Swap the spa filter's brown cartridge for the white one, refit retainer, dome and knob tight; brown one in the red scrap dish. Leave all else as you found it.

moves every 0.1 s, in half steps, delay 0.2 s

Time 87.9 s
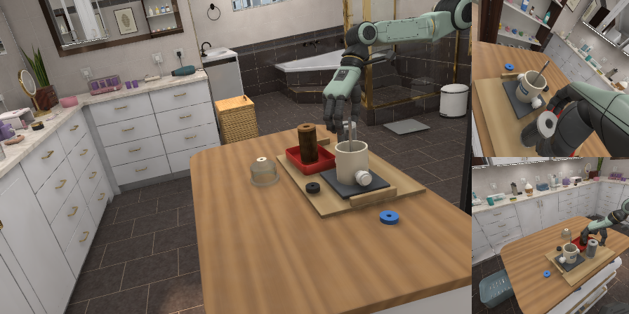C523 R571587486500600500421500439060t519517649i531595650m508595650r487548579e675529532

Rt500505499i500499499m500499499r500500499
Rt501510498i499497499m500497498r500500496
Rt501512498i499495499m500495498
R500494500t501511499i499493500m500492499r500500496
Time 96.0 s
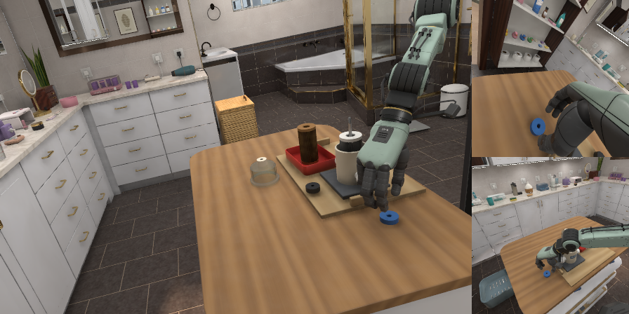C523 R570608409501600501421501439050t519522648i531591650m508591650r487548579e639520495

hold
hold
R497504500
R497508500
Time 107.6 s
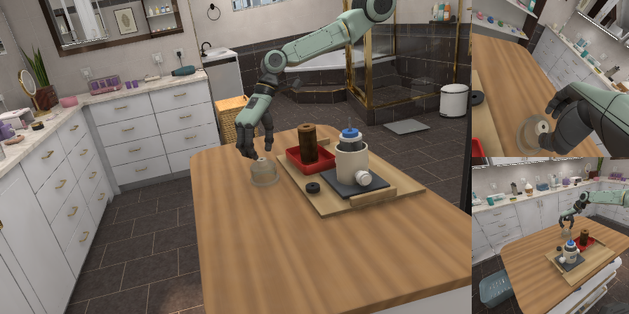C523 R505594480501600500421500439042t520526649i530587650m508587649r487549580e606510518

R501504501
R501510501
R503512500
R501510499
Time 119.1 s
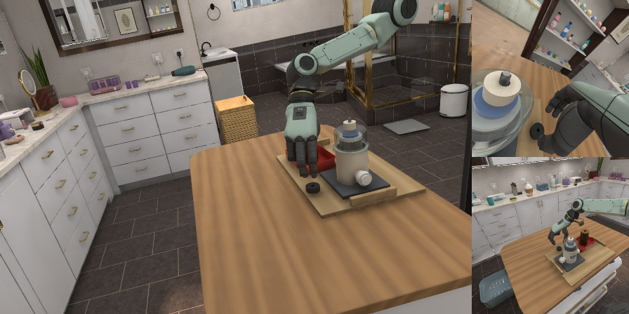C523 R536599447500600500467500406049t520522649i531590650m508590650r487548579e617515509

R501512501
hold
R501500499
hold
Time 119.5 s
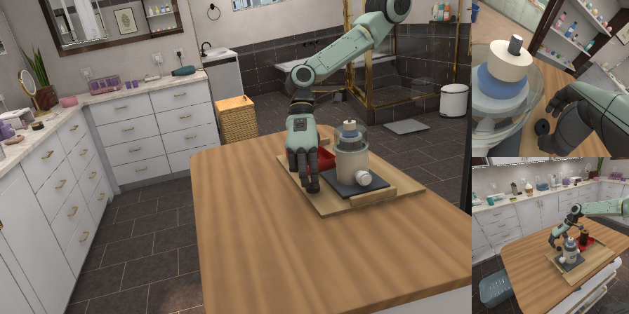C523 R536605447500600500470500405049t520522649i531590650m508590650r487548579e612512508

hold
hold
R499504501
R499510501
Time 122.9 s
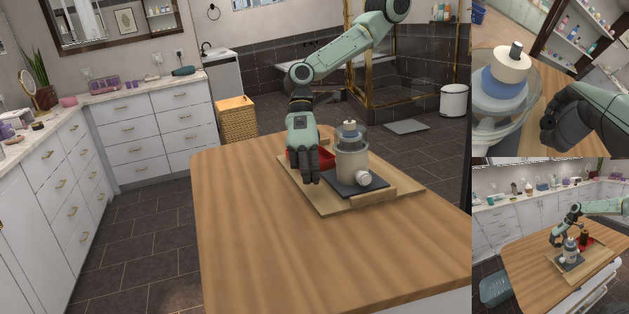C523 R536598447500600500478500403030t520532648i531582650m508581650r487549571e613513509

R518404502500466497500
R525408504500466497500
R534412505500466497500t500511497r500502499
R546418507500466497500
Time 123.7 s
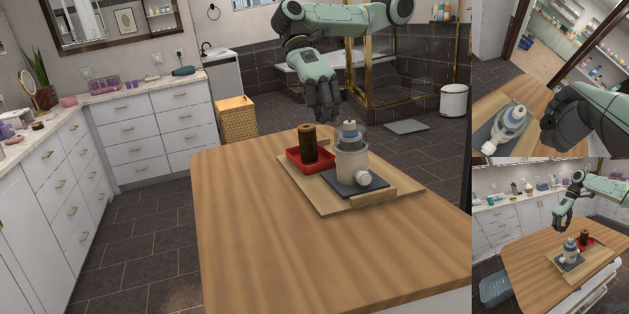C523 R550561449499600500525500403030t520532648i531582650m508581650r487552567e618516510

R549516507500486497500
R527520503
R508516500
hold
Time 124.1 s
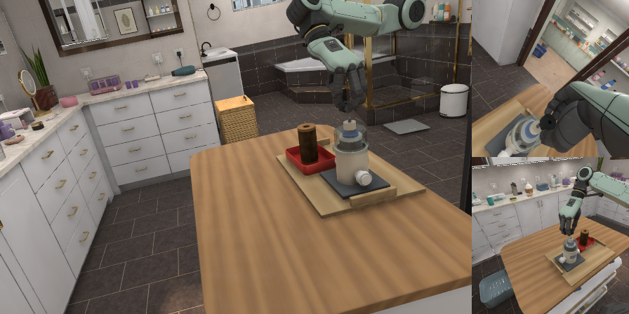C523 R563561451499600500537500407030t520532648i531582650m508581650r487552567e625520512

R500500500
hold
hold
hold
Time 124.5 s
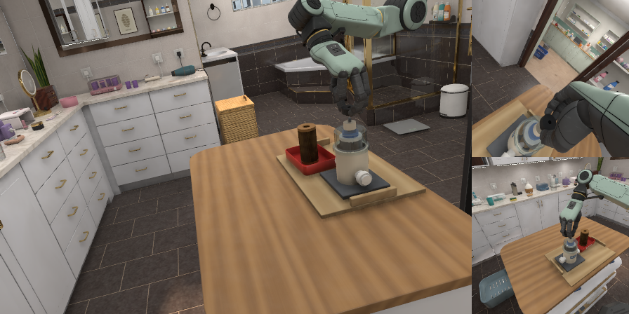C523 R564563451500600500537500407030t520532648i531582650m508581650r487552567e625520512

R500502500
R499504501
R499508501
R499508501
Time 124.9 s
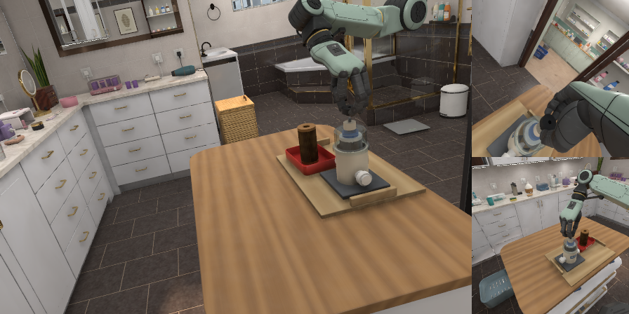C523 R564563451500600500537500407030t520532648i531582650m508581650r487552567e625520512

R500508500
R500508500
R500510500
R500508500
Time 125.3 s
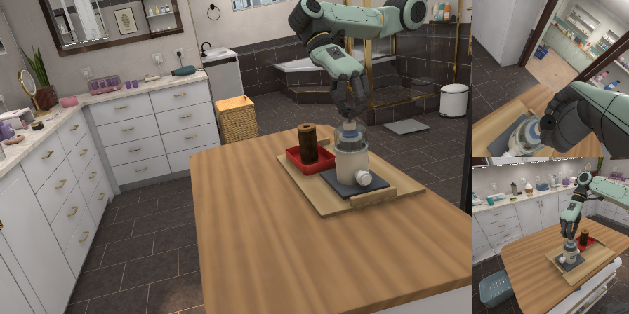C523 R563565451500600500537500407030t520532648i531582650m508581650r487552567e625520512

R501506501
R501504501
R500502500
hold
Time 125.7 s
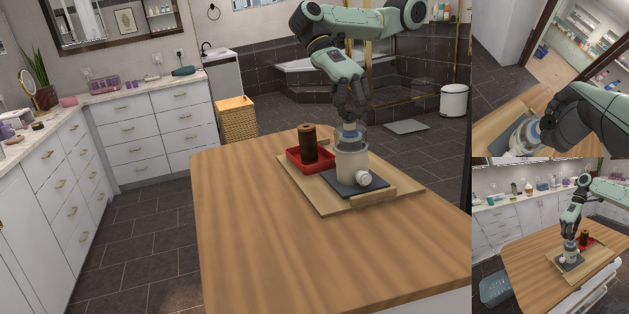C523 R563567452500600500537500407030t519532648i531582650m508581650r487552567e625520512

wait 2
R501502499500508500500
R501502499500540500500
R501502499500572500500
R501502499500582500500
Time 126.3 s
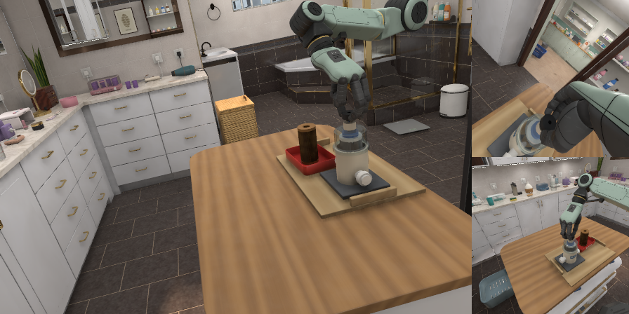C523 R564567451500600500525500403030t519531648i531581650m509581650r487552567e629522514

R500502500500578500500
R500502500501576501500
R500502500501572501500
R500502500500566503500
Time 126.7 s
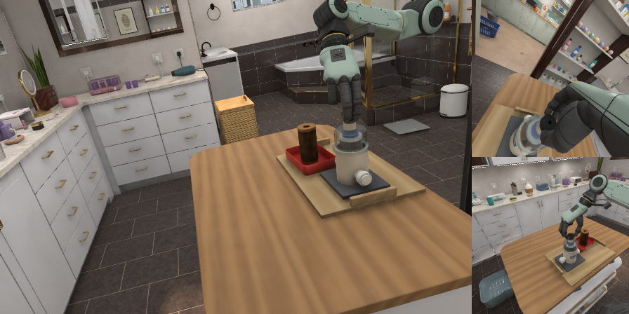C523 R564567451501600500474500404030t519532648i531581650m509581650r487552567e640526518

R500502500499562501500t503511498i500495499m499495498
R499502499500562500500
R499502499501562501500
R500502500501560501500
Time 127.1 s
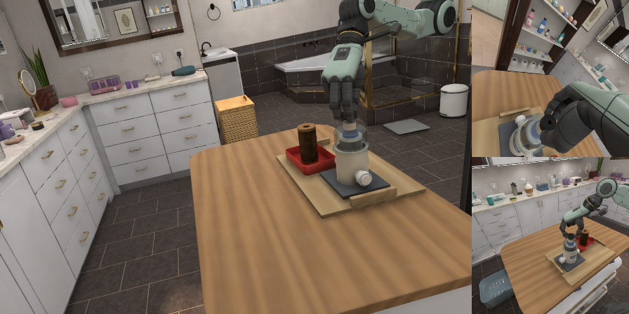C523 R564567451501600500426500432030t520531648i531581650m508580649r487552567e652528521

R500502500501560501500
R499502499500562500500
R499502499500564500500
R500502500501564501500
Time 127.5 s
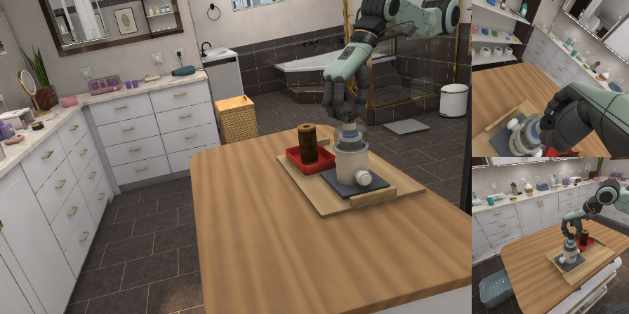C523 R564567451500600500404500472030t520531648i531581650m508580649r487552567e654528520

R499502499501566501500
R497502500501572499500
R497502500501574499500
R497502500501578499500
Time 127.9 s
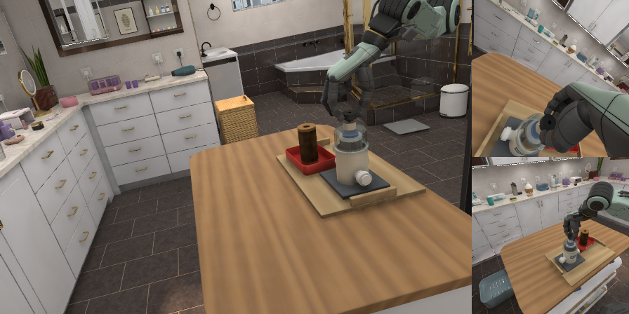C523 R564567451500600499403500523030t520531648i531581650m508580649r487552567e650527512

R499502501501584499500t500512498
R499502501501574499500t500507498i499497499m500498499
Rt500501500i500499500m500499500
R499500501501494499500t501500500i500501500m500501500
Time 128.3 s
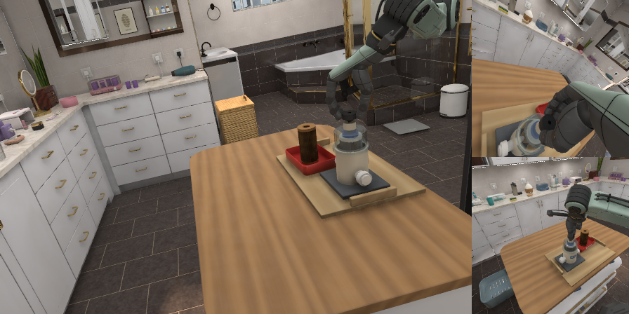C523 R564567451499600499432500573030t519531649i531580650m508580649r487552567e641522499

R500500503501452499500t501500500
R501502501501424499500t501500500i500502500m500501500
R501502501500418500500t500499500i500502500m500502500
R500500500500422500500t500496500i500505500m500504500
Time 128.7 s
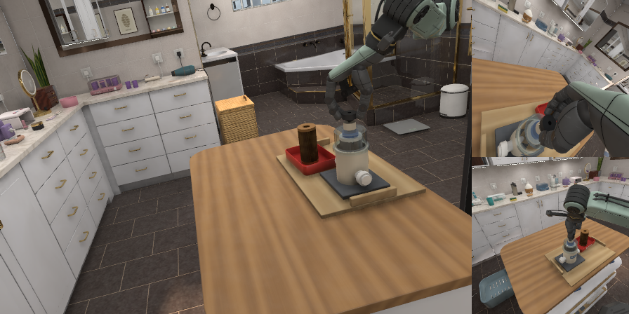C523 R564567451500600500414500551033t520529649i531582650m508581649r487552567e645525505

R500498500500424500500t499493500i500507500m500507500r500498505
R500498500497428500500t499494500m500507500r500498506
R500500500497434500500t500497500r500499506
R500500500499436501500r500499507
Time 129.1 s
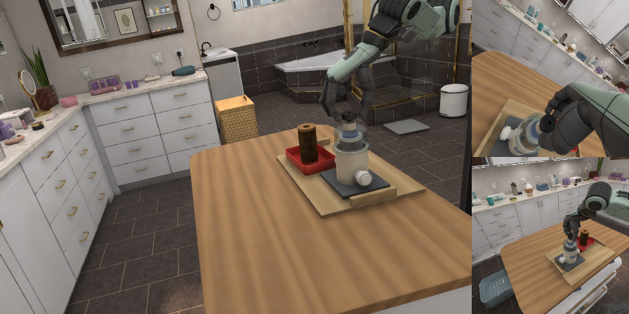C523 R564567451501600501400501497046t520523649i531588650m508588649r487550571e652528517

R500498500499436501500r500499506
R499498501499438501500m500500501r500498505
R499498501499440501500
R500500500499440499500
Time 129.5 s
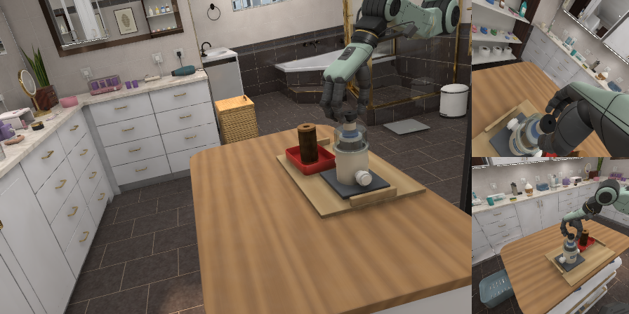C523 R564567451500600501413500451048t520523649i531589650m508590649r487549578e654529521

R500500500499440499500r500500501
R499500501500440500500
R499500501500438500500
R500500500499434499500
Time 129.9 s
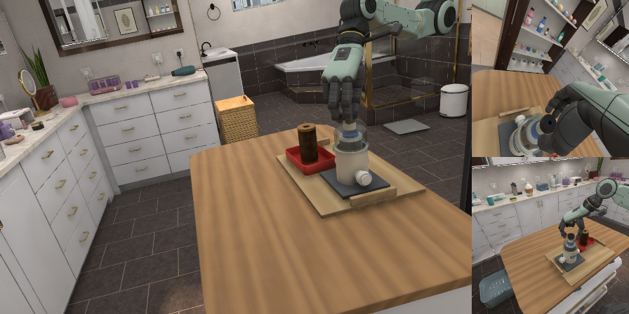C523 R564567451500600500443500418048t520523649i531589650m508590650r487548580e650528521

R500498500499430499500
R499498501500428500500
R497500500501422499500
R499500499501416499500
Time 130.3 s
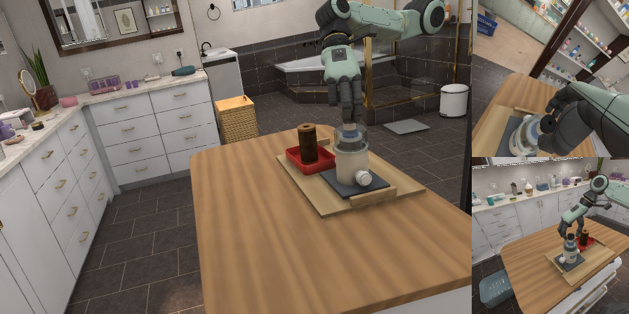C523 R564567451499600500493500400048t520523649i531589650m508590650r487548580e638525517

R500498500501412499500t500503500i500498500m500497500
R500500500501412499500t500506500i500494500m500493500
R500498500501414499500t500509500i500491500m500490500
R500498500501442499500t499511500i500489500m500494500
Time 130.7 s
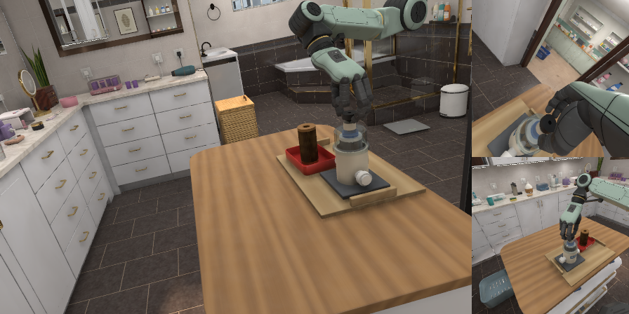C523 R564567451499600500555500417043t520525649i531587650m508587650r487548580e621517510

R500498500501482499500t499504500i499495500m500494500
R501500501501530499500t500500499i499499499m500499499
R501500501501568499500t500505498i499498499m500497498r500500498
R501500501500586500500t501511498i499496499m500495498r500500496
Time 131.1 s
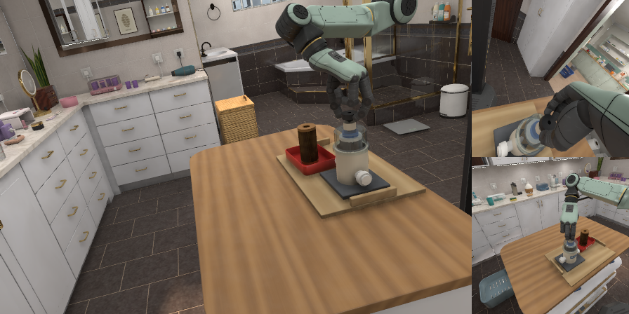C523 R564567451500600500567500426032t519530649i531581650m508580650r487548580e617515507

R501500501500588500500t502512498i499494499m500494498
R500500500500586500500m500493498r500500496
R501500499499582501500t502512497i499493498m500492498r500500497
R501500499500578503500m500493498r500500497
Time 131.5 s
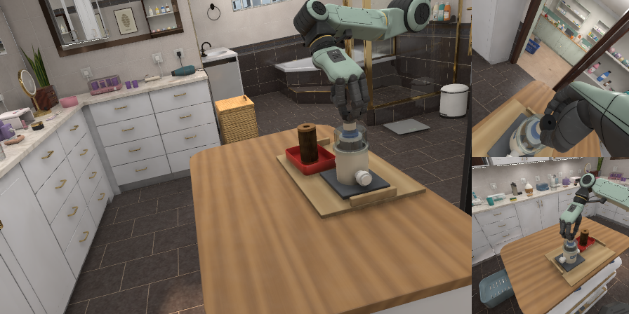C523 R564567451501600501509500400030t520532649i531581650m508580650r487548576e633523515

R501500499500574503500r500500497
R500500500499570501500
R500500500500566500500i499494499r500501497
R500500500501564501500
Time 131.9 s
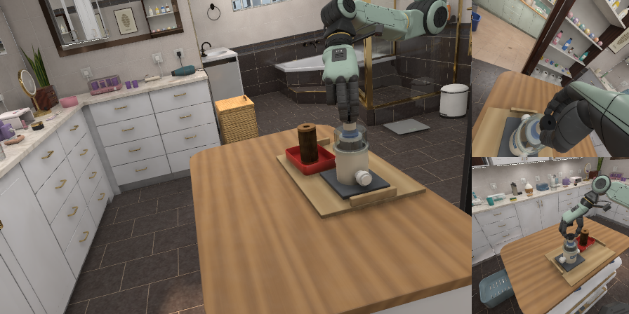C523 R564567451500600500454500411030t520531648i531580650m508579650r487548572e647527520

R500500500501562501500r500501497
R500500500499560501500
R500500500499560501500r500501498
R500500500501560501500
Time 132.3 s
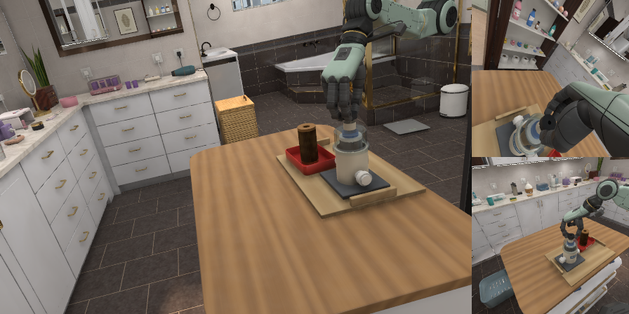C523 R564567451500600500419500442030t520531648i531580650m508579650r487550569e654528522

R500500500503560500500
R500500500500562500500r500502499
R500500500500562500500
R500500500500566500500
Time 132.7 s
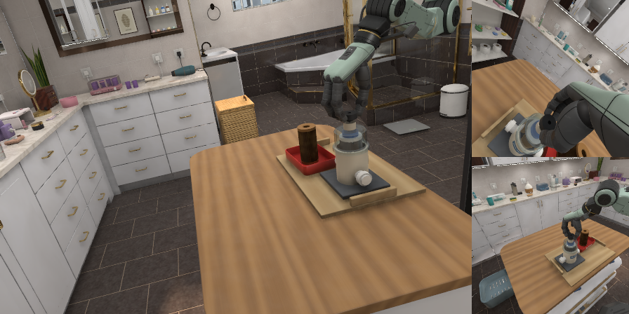C523 R564567451500600500401500484030t520531648i531580650m508579650r487551568e654528519

R500500500501572499500
R499500499501576499500
R499500499501580499500
R500500500500584500500
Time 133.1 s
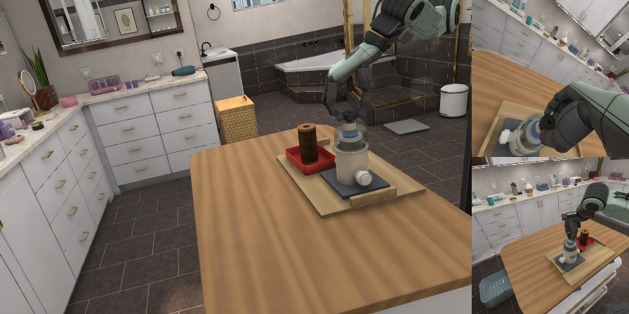C523 R564567451500600500407500537030t520531648i531580650m508579650r487552567e648526509

R499500501500570500500t500508499i500496499m500496499
R499498501501536499500t500501500i500499500m500499500
R499500501501494499500t500499500i500501500m500501500
R500500500499450499500
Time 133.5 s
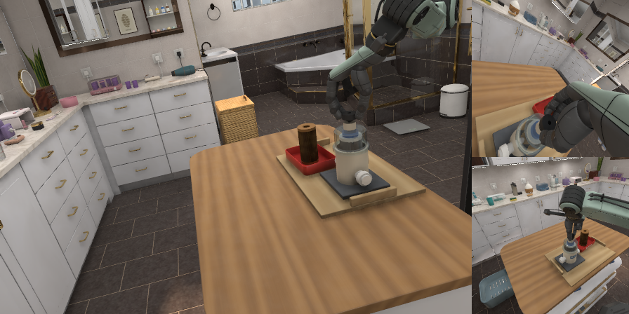C523 R564567451499600500434500575030t519530649i531580650m508579650r487552567e641522499

R501500501499424499500t501500500i500502500m500501500
R501500501500420500500t500499500i500502500m500501500
R500500500500422500500t500496500i500504500m500504500
R499500499499424501500t499492500i500507500m500509500r500498505
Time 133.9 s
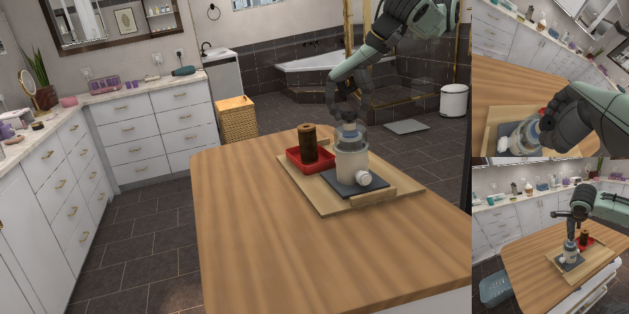C523 R564567451501600500407500538034t520529649i531582650m508581650r487552567e647526508

R500500500499430501500t499494500r500498506
R501500501499434501500t500497500r500499506
R501500501497436500500r500499507
R500500500497438500500r500499506
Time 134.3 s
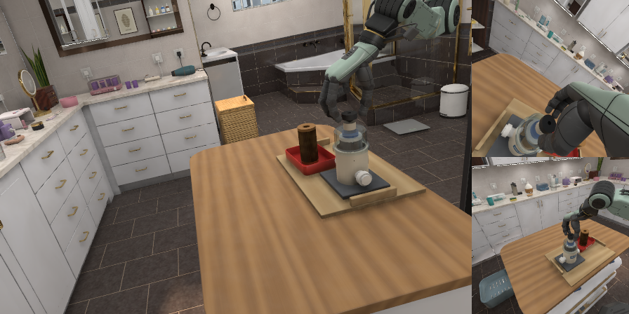C523 R564567451500600501401500484048t519522649i531589650m508589650r487550573e653528518

R499500499497440500500r500498505
R499500499500442500500
R500500500500442500500
R500500500499440499500r500500501
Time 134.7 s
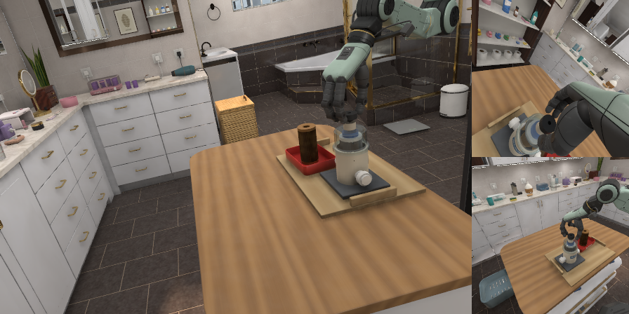C523 R564567451500600501419500442048t520522649i531589650m508590650r487548579e654528521

R500500503499438499500
R499500501499436499500
R500500500500434500500
R500500500500432500500
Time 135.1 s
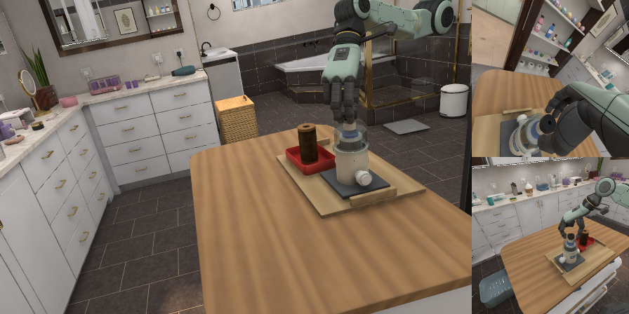C523 R564567451500600500454500411048t520522649i531589650m508590650r487548580e647527520

R500500500499428499500
R499500501499422499500
R499500501501416499500
R499500499501412499500t500503500i500497500m500497500
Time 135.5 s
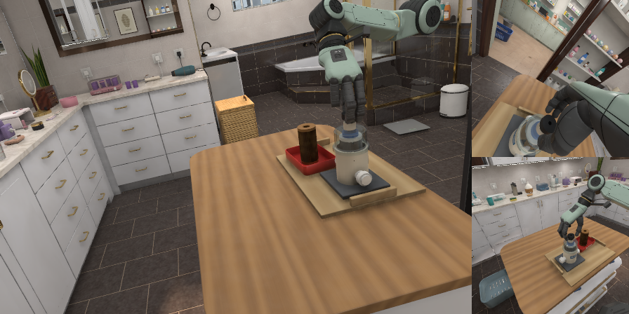C523 R564567451499600499508499400048t520522649i531589650m508590650r487548580e634524516

R499500499501412499500t500506500i500493500m500493500
R500498500501414499500t500509500i500490500m500490500
R503498500501440499500t500511500i500494500m500493500
R501498499501476499500t500504500i500494500m500494500
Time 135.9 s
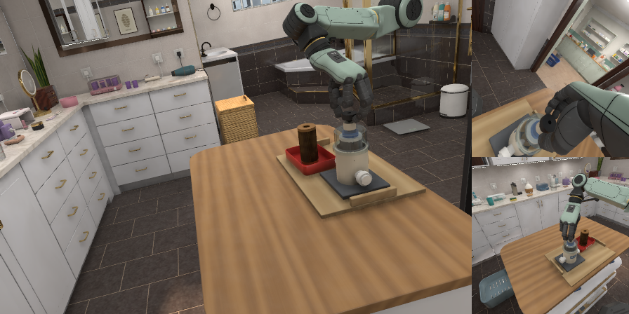C523 R563567451499600499568500426037t520528649i531583650m508584650r487548580e617515507

R501500501t500500499i499498499m500499499
Rt500505498i499496498m500497498r500500498
Rt500511497i499494498m500496498r500500496
hold
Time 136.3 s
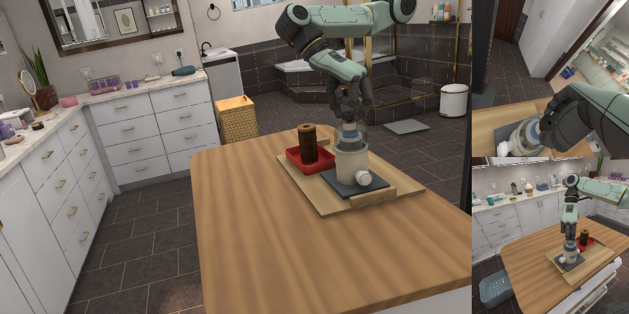C523 R564567451500600500575500434032t520530648i531580650m508580650r487548580e615513505

Rt500508498i500496499m500497499r500500496
R500498500500502500500t500507499r500500497
R500498500500518500500r500500497
R500498500500552500500t500508499r500500497
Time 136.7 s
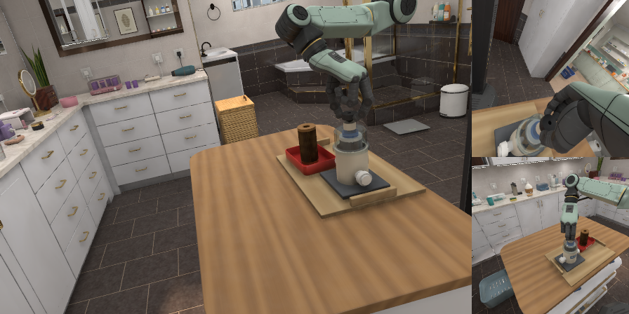C523 R564567451500600500575500433030t520531648i531580649m508580649r487548574e615513505

R501500501500578500500t501509498i499495499m500496499r500501497
R501500501500586500500t501510498m500495499r500501497
R500500500500586500500t502511497i499494499r500501497
R500500500499584501500t502512498m500494498r500501497
